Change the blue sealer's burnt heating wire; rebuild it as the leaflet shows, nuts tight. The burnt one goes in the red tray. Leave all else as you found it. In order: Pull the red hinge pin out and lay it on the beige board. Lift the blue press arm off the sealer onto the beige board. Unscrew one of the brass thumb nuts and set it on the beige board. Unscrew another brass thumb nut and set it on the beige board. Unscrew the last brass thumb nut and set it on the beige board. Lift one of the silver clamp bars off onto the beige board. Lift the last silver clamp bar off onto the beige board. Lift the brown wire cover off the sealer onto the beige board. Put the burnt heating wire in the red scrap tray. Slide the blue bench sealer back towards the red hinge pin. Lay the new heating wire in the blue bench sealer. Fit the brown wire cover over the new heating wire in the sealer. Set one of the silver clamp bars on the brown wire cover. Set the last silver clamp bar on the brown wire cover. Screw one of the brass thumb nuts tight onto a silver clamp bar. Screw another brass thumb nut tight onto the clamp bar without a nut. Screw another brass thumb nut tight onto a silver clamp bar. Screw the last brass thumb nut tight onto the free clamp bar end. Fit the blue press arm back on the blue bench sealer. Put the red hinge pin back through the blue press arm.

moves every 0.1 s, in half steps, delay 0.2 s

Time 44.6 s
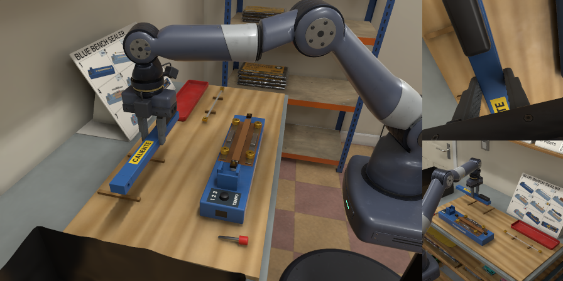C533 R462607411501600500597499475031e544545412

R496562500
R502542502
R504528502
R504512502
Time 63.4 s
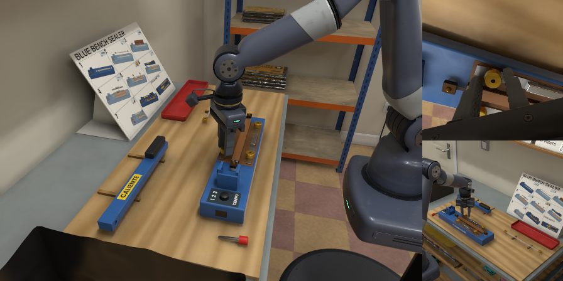C533 R510617423500600500480500598023e579511418

R502500500500490500500
R502500500500448500500
R502500500500406500500
R502500500500386500500
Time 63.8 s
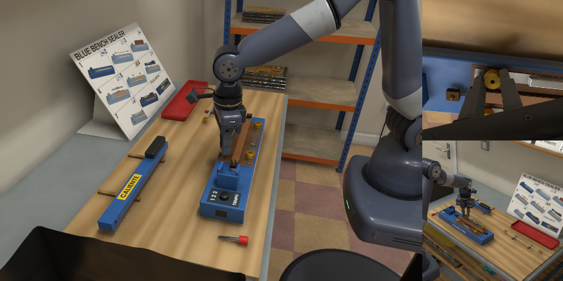C533 R510617423500600500477500597021e579511418

R502500500498382500500
R502500500498382500500
R502500500500380500500
R502500500500380500500
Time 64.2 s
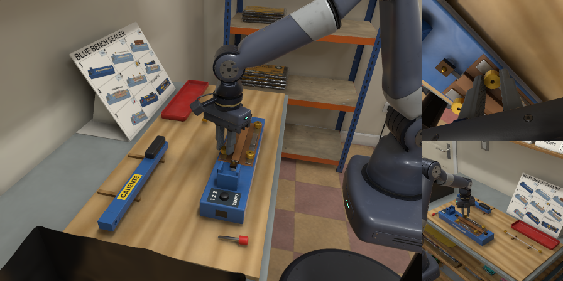C533 R510617423500600500412500547021e579511418

R502500500500382500500
R502500500500384500500
R502500500500382500500
R502500500500384498500
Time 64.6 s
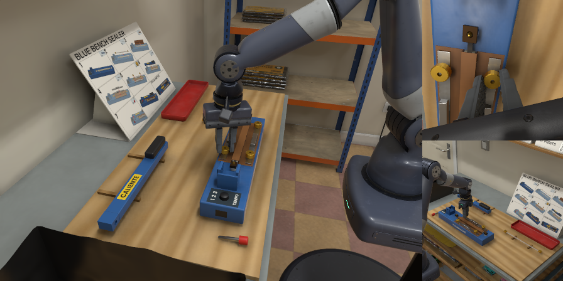C533 R510617423499600501409500459021e579511418

R502500500500382498500
R502500500500382500500
R502500500500382500500
R502500500500382500500
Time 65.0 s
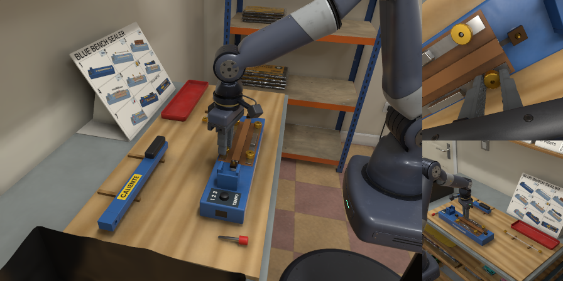C533 R510617423500600500474500403021e579511418

R502500500500380500500
R502500500500382500500
R502500500500384500500
R502500500500382500500
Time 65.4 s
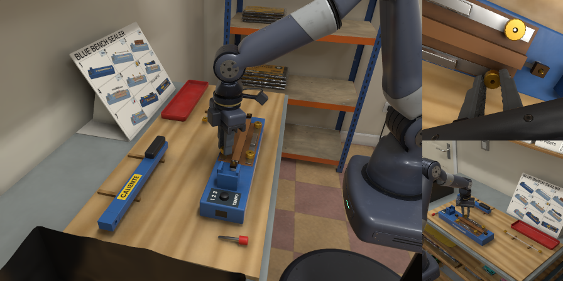C533 R510617423500600500560500420021e579511418

R502500500500382500500
R502500500500382500500
R502500500500384500500
R502500500500384500500
